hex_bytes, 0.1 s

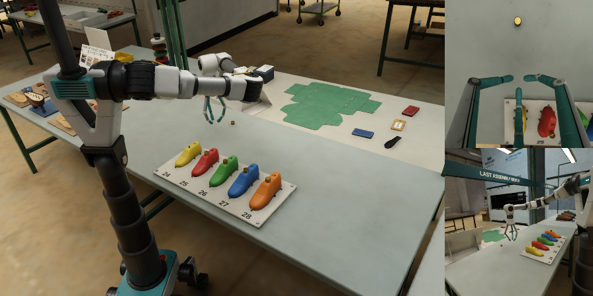R -122 852 1483, 0 100 -1, 40 -1 -92, 27, tips 0 -21 199, 17 9 199, -17 10 199. Base. Camera 954, -5 57 82, 100 10 0

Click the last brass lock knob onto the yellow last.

9387498437FF7FC7EED2A800800800800800800800800800800800800
